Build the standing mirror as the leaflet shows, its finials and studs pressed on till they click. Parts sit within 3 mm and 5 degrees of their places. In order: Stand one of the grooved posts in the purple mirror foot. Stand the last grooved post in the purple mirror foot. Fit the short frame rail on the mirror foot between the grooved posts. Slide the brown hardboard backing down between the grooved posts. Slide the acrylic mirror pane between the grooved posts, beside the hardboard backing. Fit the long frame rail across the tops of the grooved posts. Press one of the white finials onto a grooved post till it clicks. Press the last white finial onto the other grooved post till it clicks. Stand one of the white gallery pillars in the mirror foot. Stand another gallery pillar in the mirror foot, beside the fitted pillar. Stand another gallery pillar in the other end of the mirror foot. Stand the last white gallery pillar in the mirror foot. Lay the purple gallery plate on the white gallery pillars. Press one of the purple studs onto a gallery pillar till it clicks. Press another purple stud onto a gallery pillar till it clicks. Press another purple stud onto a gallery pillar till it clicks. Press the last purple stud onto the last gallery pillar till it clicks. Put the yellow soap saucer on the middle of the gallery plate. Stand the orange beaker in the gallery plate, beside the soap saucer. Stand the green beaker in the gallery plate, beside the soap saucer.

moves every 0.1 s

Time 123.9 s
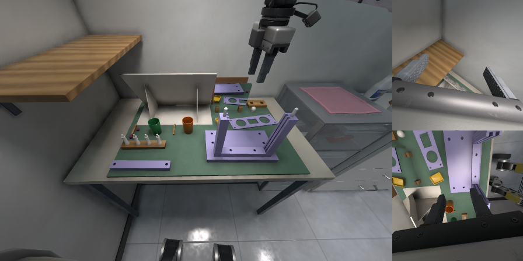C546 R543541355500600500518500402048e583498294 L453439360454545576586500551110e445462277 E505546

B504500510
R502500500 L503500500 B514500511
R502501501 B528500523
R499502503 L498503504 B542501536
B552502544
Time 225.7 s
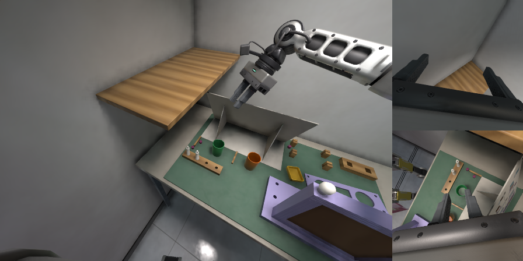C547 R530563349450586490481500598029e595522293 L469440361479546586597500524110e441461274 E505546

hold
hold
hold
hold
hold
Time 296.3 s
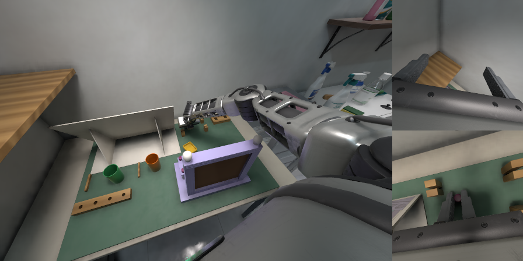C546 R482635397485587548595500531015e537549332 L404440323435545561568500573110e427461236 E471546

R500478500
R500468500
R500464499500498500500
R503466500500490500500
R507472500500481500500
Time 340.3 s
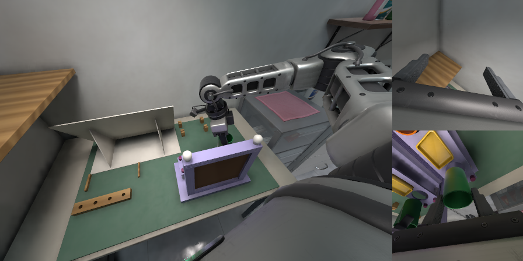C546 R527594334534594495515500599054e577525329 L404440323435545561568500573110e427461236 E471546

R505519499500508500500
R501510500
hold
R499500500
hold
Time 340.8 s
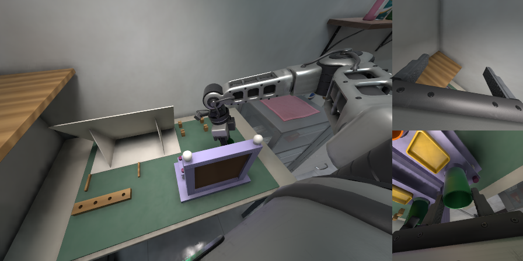C546 R528599334534594492522500597054e578527329 L404440323435545561568500573110e427461236 E471546

hold
hold
R500501500501500500500
R500502501501500501500
R500504501
R500506500
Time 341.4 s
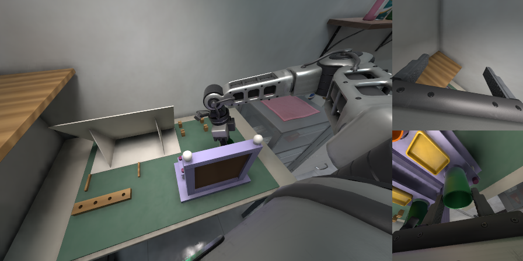C546 R528600334533594493522499597054e578527329 L404440323435545561568500573110e427461236 E471546

R500507500
R500508500
R500513500
R500519500
R500523500
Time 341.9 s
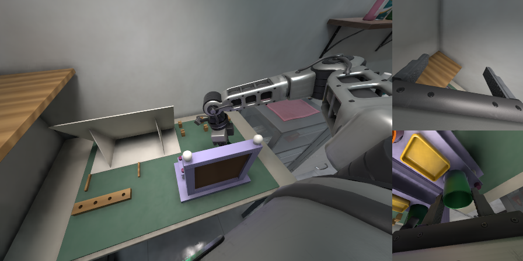C546 R528607334533594493522500597054e577530329 L404440323435545561568500573110e427461236 E471546

R500523500
R499518500
R500512500
R500506500
hold
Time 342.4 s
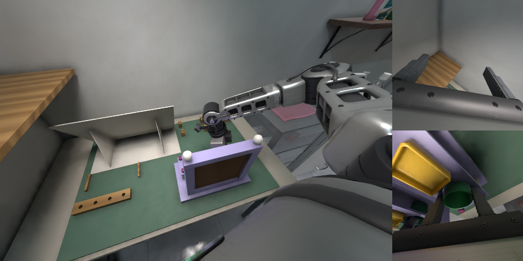C546 R528616334533594493522500597054e575534330 L404440323435545561568500573110e427461236 E471546

hold
R501500500
hold
hold
R501500500500500500515
hold
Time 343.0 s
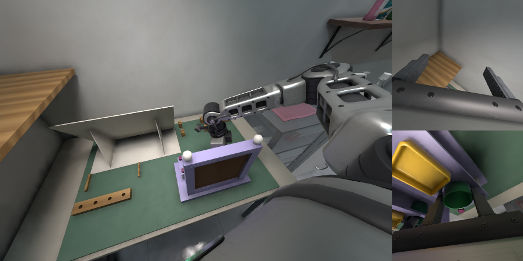C546 R528616334533594493522499597056e575534330 L404440323435545561568500573110e427461236 E471546

hold
hold
R499498500
R497491500
R494483502
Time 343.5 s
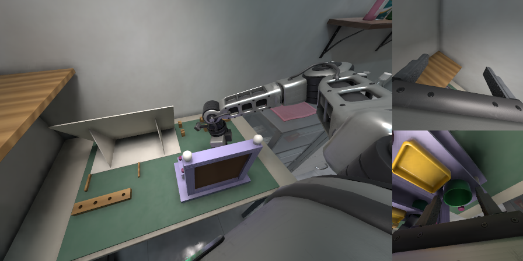C546 R528613334533594493522500597069e575533330 L404440323435545561568500573110e427461236 E471546

R491477504501500502500e500488501
R490473508501500504500
R490469518502500508500
R489467527502500511500
R490468533503500512500
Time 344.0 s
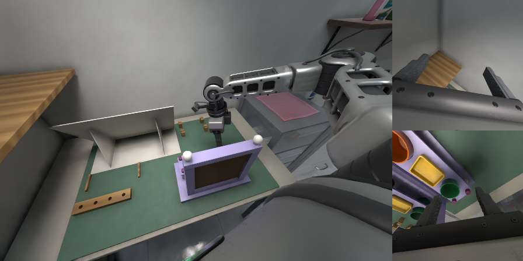C546 R522597344520598496522500597069e578527329 L404440323435545561568500573110e426461236 E471546

R491470536503500512500
R492473535502500512500
R493478531502500510500
R495484523502500507500
R496489515501500505500
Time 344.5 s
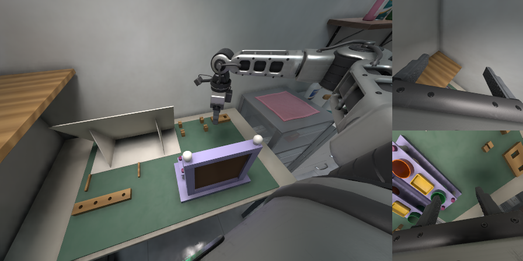C546 R518585360501600499522500597069e581524327 L404440323435545561568500573110e426461236 E471546

R498495507
hold
R500500500
hold
hold
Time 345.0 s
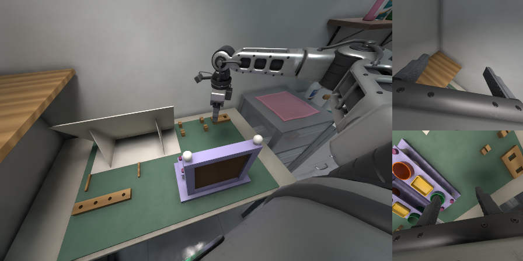C546 R517584361500600499522501597069e581524327 L404440323435545561568500573110e426461236 E471546

hold
hold
hold
hold
hold
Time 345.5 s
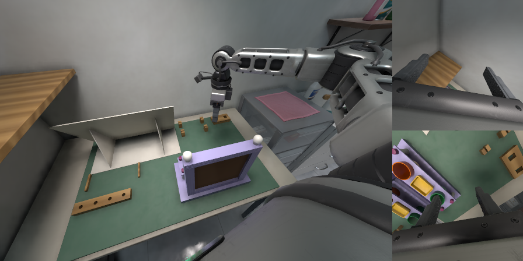C546 R517584361500600499522501597069e581524327 L404440323435545561568500573110e426461236 E471546

done
